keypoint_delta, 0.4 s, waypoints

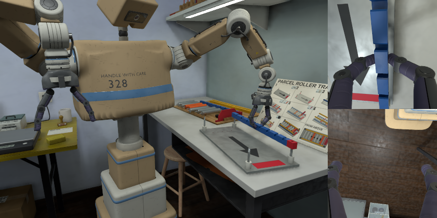R -286 182 615, 0 100 0, 87 0 48, 126, tips 0 -74 146, 0 74 147. L 424 339 978, -11 99 -2, 97 11 20, 13, tips 0 15 145, 0 -15 146. Base. Camera 428, -1 24 97, 100 3 0

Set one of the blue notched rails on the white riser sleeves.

R500500500i500500500 L502509499486499498511502503t500473485i500538477 B500500500
